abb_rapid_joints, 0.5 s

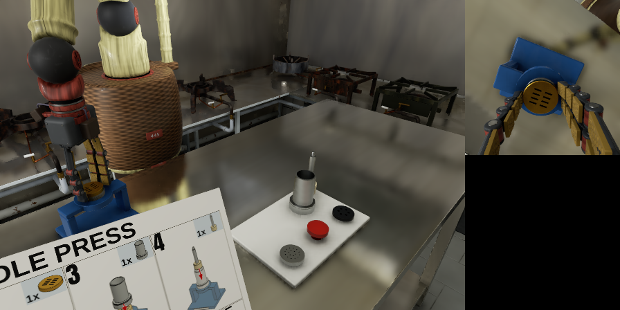R joints 32 23 32 93 1 33 -71, 497 -284 123, -1 1 -100, -63 78 2, 58. Torso joints 391. Base. Camera 1156 -380 518, -70 53 -48, 61 79 -1
MoveAbsJ [31.6,23.4,31.5,93.4,0.6,32.5,-70.9], vmax, fine, tool0;
g_MoveTo 57.7;
Set_torso [390.9];
Set_base [0.0,0.0,0.0];

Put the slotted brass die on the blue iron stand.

MoveAbsJ [29.3,20.7,30.8,94.7,0.4,33.6,-61.6], vmax, fine, tool0;
g_MoveTo 63.2;
Set_base [-0.1,-0.1,0.0];
